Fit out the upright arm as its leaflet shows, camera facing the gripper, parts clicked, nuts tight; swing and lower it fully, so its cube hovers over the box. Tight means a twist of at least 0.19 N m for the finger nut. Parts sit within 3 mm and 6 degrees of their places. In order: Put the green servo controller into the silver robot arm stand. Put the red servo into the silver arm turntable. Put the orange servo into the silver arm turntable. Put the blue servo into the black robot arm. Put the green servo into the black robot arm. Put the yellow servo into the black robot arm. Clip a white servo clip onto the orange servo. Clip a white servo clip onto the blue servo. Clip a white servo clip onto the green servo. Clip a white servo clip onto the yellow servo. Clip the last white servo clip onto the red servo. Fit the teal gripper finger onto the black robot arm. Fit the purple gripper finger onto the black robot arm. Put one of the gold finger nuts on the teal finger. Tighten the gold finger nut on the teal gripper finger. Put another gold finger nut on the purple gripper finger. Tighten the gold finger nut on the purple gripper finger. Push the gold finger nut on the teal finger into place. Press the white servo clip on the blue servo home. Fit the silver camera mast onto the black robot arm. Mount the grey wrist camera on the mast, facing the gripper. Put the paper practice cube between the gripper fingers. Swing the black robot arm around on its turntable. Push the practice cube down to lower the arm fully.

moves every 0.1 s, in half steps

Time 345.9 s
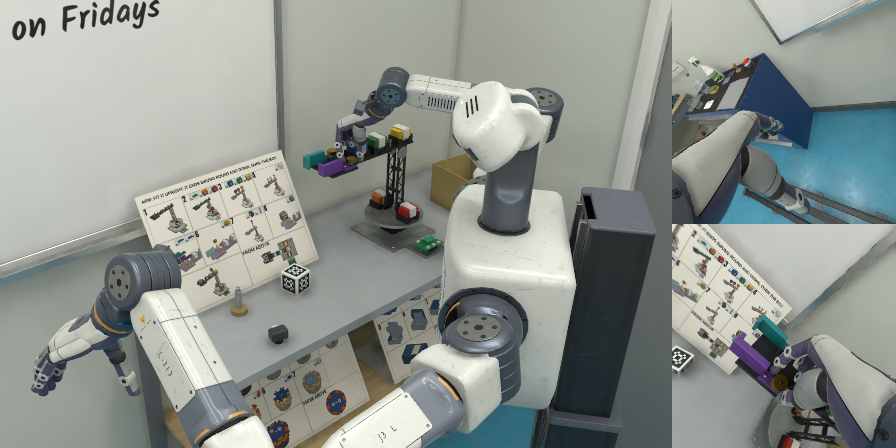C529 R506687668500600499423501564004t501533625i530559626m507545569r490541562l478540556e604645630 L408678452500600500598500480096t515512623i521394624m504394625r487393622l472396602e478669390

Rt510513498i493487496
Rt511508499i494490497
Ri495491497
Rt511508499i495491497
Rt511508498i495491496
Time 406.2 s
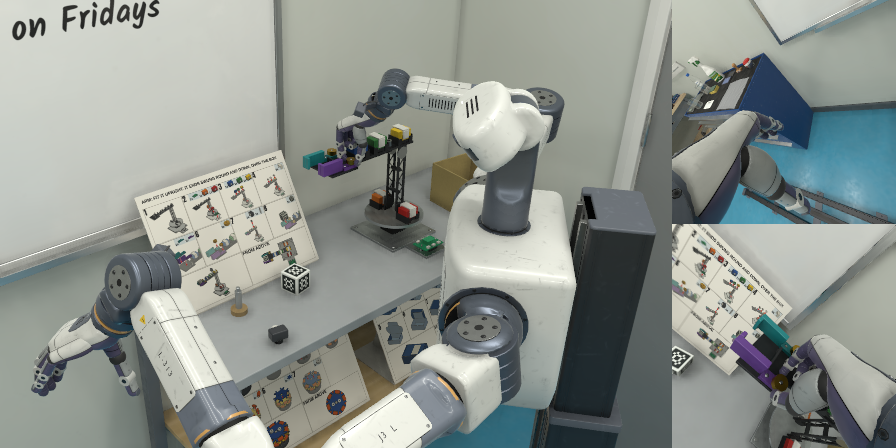C529 R506688668499600499423500564011t515529625i515566625m506544575r490540566l479539560e605645630 L408678452500600500598500480096t515512623i521394624m504394625r487393622l472396602e478669390

hold
Rt500504499i500498499
Rt501510498i501495498m500500498r500500499l500500499
Rt501514497i501492497m500500497r500500497l500500497
Rt501514496i501490497
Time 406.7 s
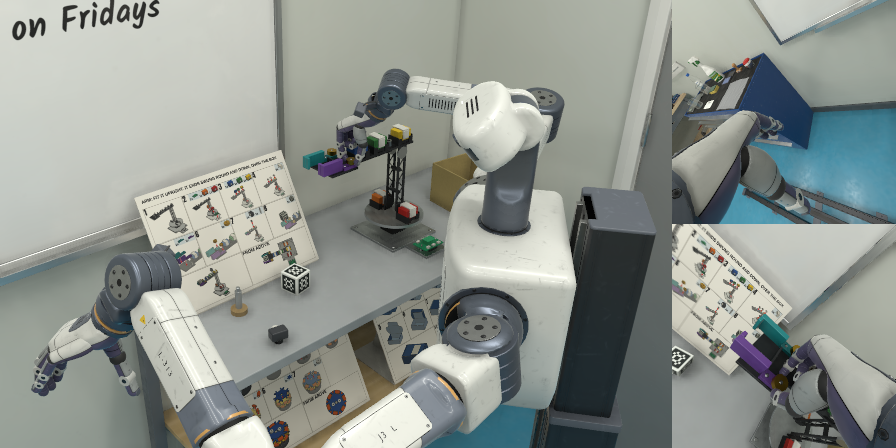C529 R506688668499600499423500564009t515530624i515564625m506544573r490540564l479539558e605645630 L408678452500600500598500480096t515512623i521394624m504394625r487393622l472396602e478669390

Ri502490497m500500497r500500497l501500497
Rm500500497r500500497l501501497
Rt501512497m500500497
Rm500500497r500500497l500500498
Rm500500497r500500497l500500498
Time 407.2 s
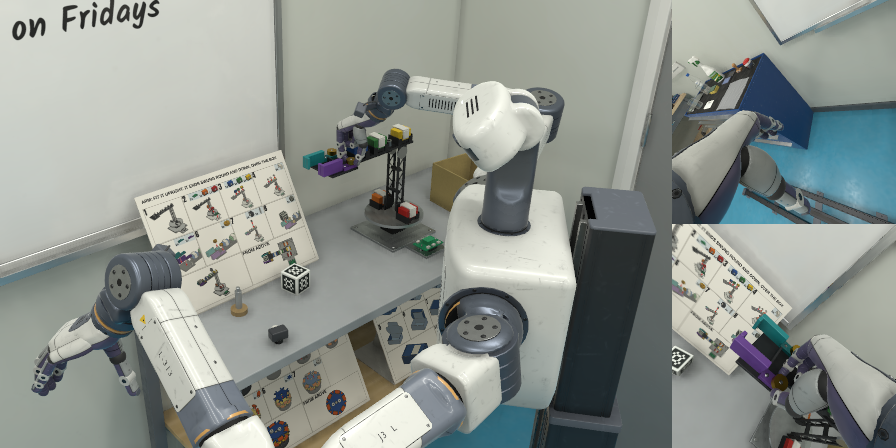C529 R506688668499600499423500564009t516530624i516564625m507544568r491540560l479540554e605645630 L408678452500600500598500480096t515512623i521394624m504394625r487393622l472396602e478669390

hold
Rm500500497r499501498l500501498
hold
hold
Rm500501497r500501499l500501499
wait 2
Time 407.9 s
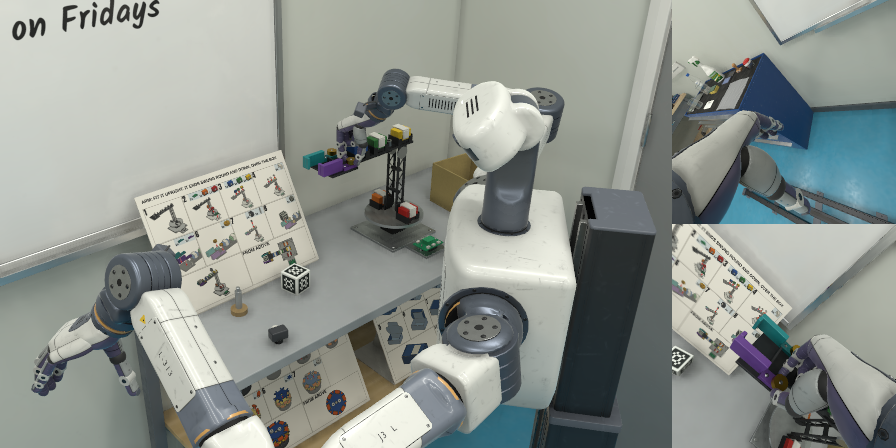C529 R506688668499600499423500564010t515530624i516564625m507545563r490541557l478541552e605645630 L408678452500600500598500480096t515512623i521394624m504394625r487393622l472396602e478669390

Rr500501499l500501499
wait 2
Rt501506498i501494498m500500501r500499501l500499501
Rt500496500i500504500m500500502r500499503l500499502
Rt498495500i501505500m500500503l501499503
Rt493497500i506503500r500500503
Rt488502500i512498500m500500503l501500502
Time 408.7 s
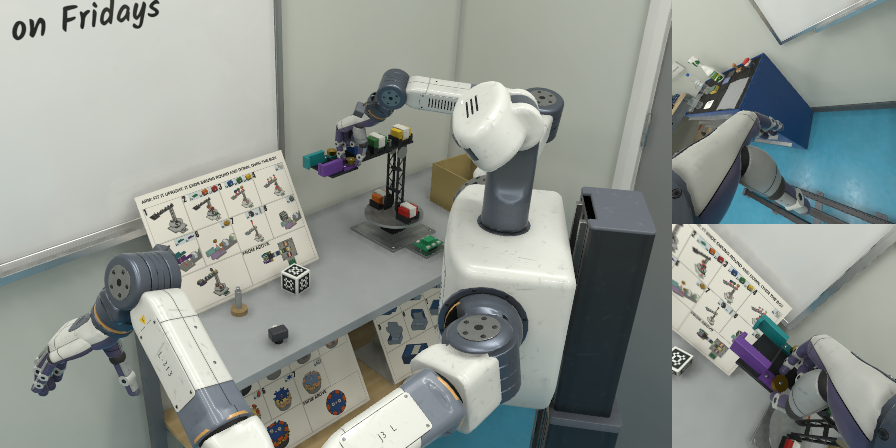C529 R506688668499600500423500564016t513526624i517568625m507545565r490541559l479541553e604645630 L408678452500600500598500480096t515512623i521394624m504394625r487393622l472396602e478669390

Rt486506500i514494500r500500502
Rt490508500i510493500
Rt498510500i502491499m500500501r500499502l500499501
Rt506512499i495489498
Rt510513498i493487496m500499501
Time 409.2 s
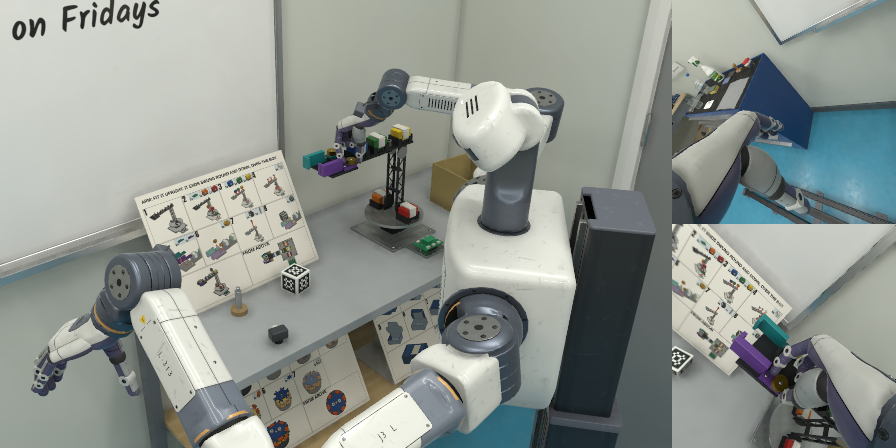C529 R506688668499600499423500564002t501535625i529558624m507545567r490540562l479540555e605645630 L408678452500600500598500480096t515512623i521394624m504394625r487393622l472396602e478669390

Rt511508499i494492497l500500501
Rt511508499m500500501
Rt511508499i494492497
Rt512508498
Rt513509497i494492496r500500501
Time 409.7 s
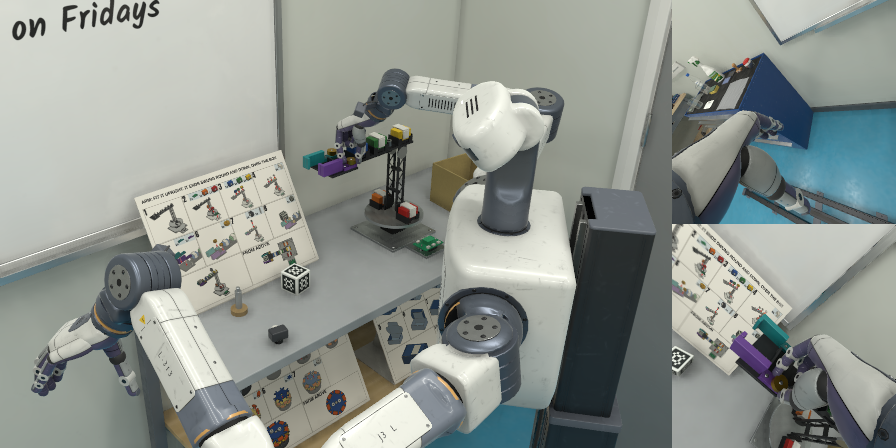C529 R506688668499600499423500564004t504533625i525559625m507545569r490540562l478540556e605645630 L408678452500600500598500480096t515512623i521394624m504394625r487393622l472396602e478669390

Rt513510496i494492496
Rt514511496i494491496
Ri495490497
Rt513512497
Rt509499500i497503500
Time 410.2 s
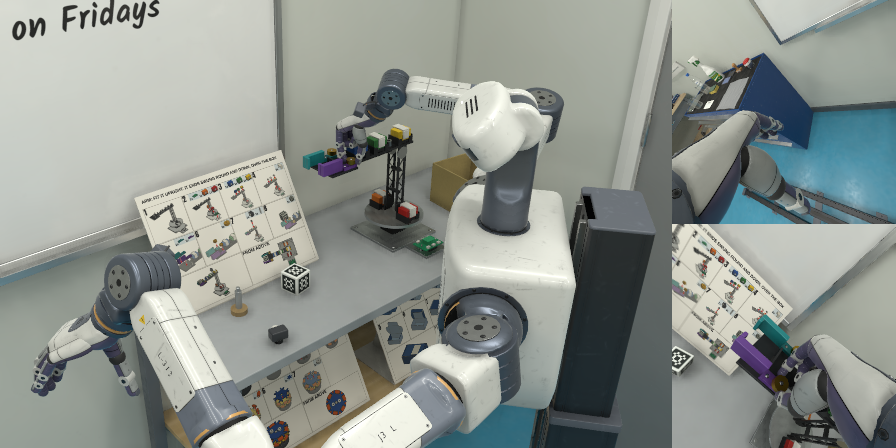C529 R506688668500600500423500564009t509530624i516563625m507545569r490540563l478540556e605645630 L408678452500600500598500480096t515512623i521394624m504394625r487393622l472396602e478669390

Rt508495501i498505500
Ri499506500
Rt499497500i504504500
Rt490501500i510500500
Rt484505500i514495500
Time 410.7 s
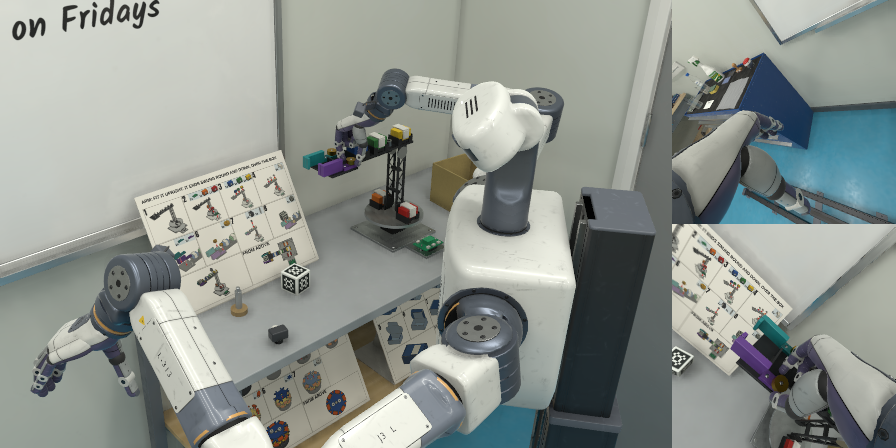C529 R506688668499600500423500564016t513526625i519568625m507545569r490540563l478540556e604645630 L408678452500600500598500480096t515512623i521394624m504394625r487393622l472396602e478669390

Rt486507500i513493500m500500501
Rt494509499i506491499
Rt503511499i498489498
Rt509513499i493487497
Rt512509499
